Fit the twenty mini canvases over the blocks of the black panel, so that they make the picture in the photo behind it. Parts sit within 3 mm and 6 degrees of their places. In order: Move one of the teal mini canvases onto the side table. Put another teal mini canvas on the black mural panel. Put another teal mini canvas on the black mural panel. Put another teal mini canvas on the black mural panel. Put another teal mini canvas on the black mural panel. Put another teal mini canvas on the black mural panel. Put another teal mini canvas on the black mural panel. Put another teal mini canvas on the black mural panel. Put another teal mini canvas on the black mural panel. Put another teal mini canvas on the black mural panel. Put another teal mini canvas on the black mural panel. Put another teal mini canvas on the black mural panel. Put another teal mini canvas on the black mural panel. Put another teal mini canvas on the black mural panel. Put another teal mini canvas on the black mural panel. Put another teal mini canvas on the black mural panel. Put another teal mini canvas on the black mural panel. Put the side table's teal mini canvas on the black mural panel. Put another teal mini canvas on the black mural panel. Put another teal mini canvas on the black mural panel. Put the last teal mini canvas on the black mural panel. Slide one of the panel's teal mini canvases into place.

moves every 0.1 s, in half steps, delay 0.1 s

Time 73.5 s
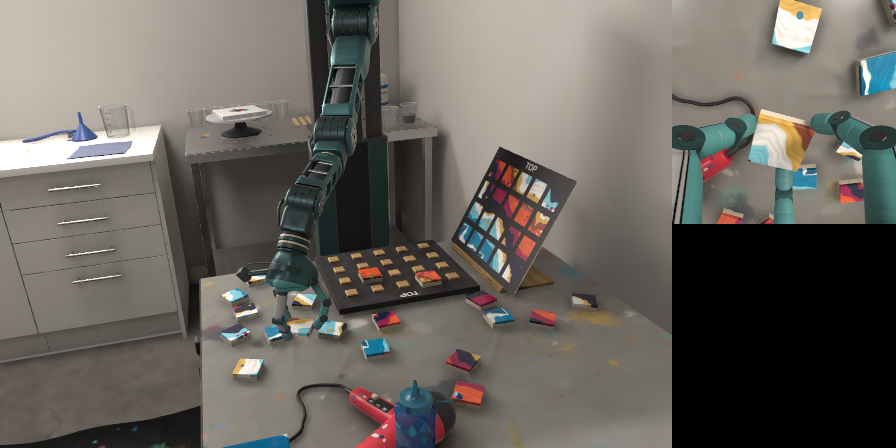C521 R475644490500600500541500591058t500464652i532519652m467519652e498570568

R500460500e500460502
R500458500e500460502
R500460500e500460500
R500462500e500460500
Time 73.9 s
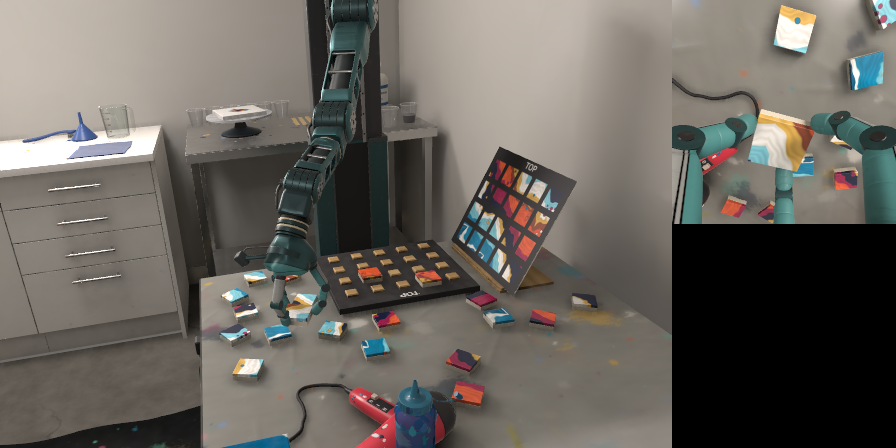C521 R475635490500600500541500591058t500464652i532519652m467519652e498561568

R500468500e500456498
R500480500e499460496
Re499476496
hold
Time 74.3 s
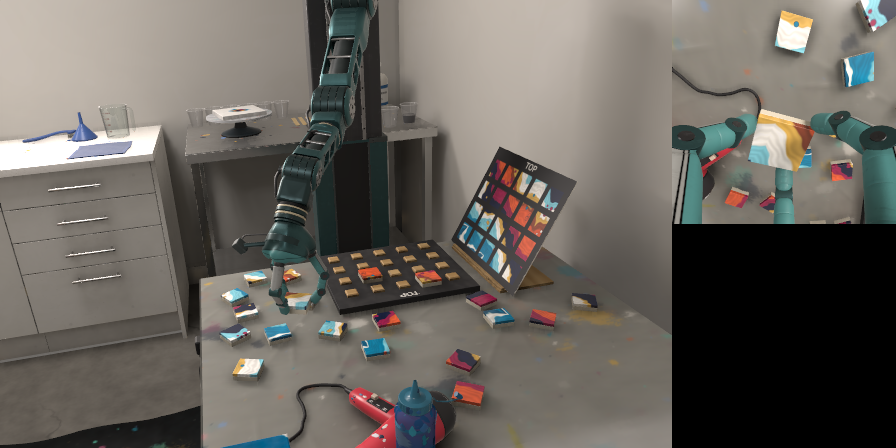C521 R475630490500600500541500591058t500464652i532519652m467519652e498553567

hold
hold
hold
R505500507500502500500
R512504514500506500500
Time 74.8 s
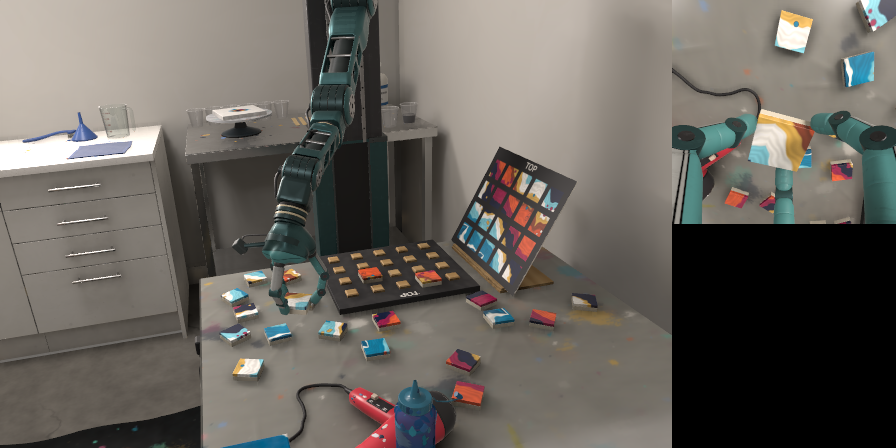C521 R475630490500600500541500591058t500464652i532519652m467519652e498552567

R528512536500514500500
R546516557500524500500
R564524583500534500500
R572524595500540500500
